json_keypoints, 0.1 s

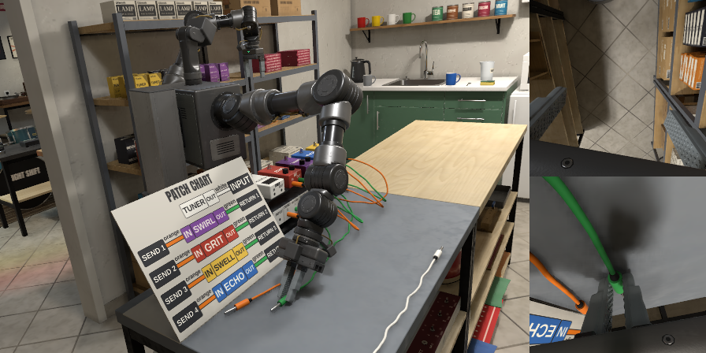R -176 -744 17, -62 -11 -78, 18 -98 0, 13. L 528 285 405, 0 0 -100, 0 100 0, 110. Base. Camera -679 -1401 576, 55 77 -31, 79 -60 -9
{"right": {"points": [-101.7, -730.4, 109.9, -179.3, -727.4, 16.9, -173.5, -759.8, 16.8]}, "left": {"points": [527.9, 285.1, 524.7, 527.9, 350.1, 404.7, 527.9, 220.1, 404.7]}, "base": [0.0, 0.0, 0.000]}

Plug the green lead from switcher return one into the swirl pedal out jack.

{"right": {"points": [-97.7, -728.0, 122.6, -174.2, -731.3, 29.7, -170.6, -751.0, 29.6]}}
